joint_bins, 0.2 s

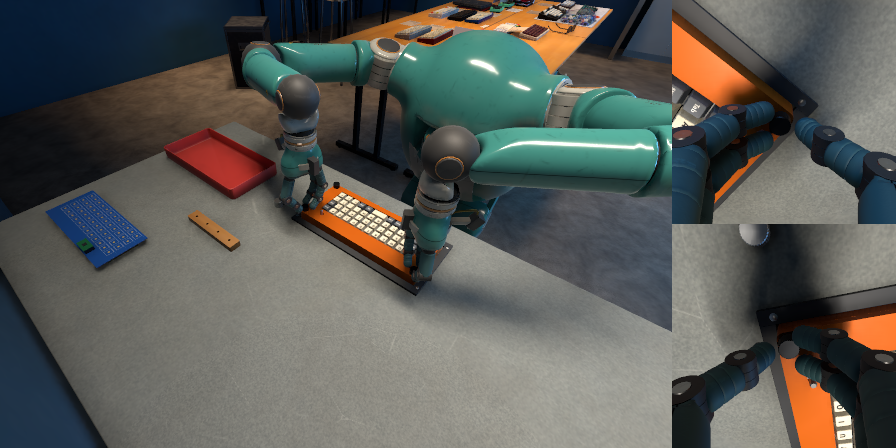R joints 115 61 -67 102 96 -97 -105, 519 -136 47, 1 -1 -100, -99 12 -1, 12, tips 0 -15 145, 12 14 146, -12 15 147. L joints 132 65 -90 104 -74 83 103, 514 139 47, -1 0 -100, 79 61 -1, 14, tips 0 16 145, 12 -15 146, -12 -15 147. Torso joints 316. Base. Camera 887 257 501, -56 -46 -69, -64 76 1

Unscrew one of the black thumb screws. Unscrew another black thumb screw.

128 130 127 129 129 129 217 25 128 128 128 128 128 128 128 128 128 124 127 134 128 125 132 40 30 128 128 128 128 127 128 128 128 128 128 128 128 128
